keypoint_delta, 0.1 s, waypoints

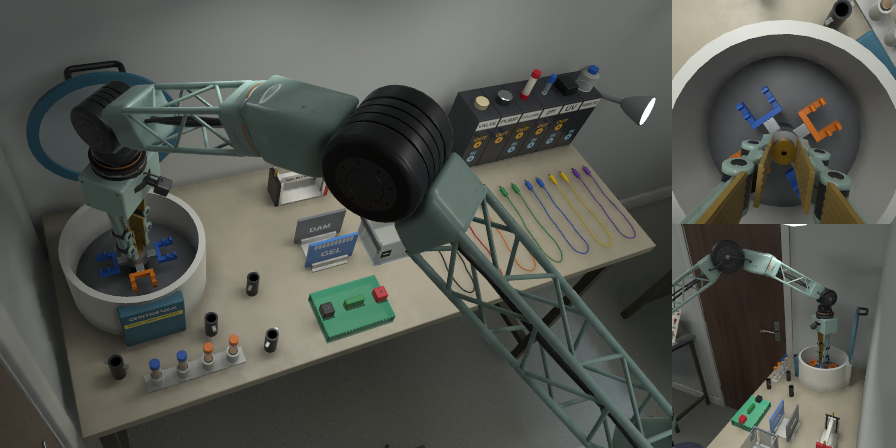R -237 1010 668, 0 100 0, -32 0 -95, 26. Base. Camera 1997, 13 79 60, 99 -16 0

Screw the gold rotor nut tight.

R500499500502501510497501490 B501500500
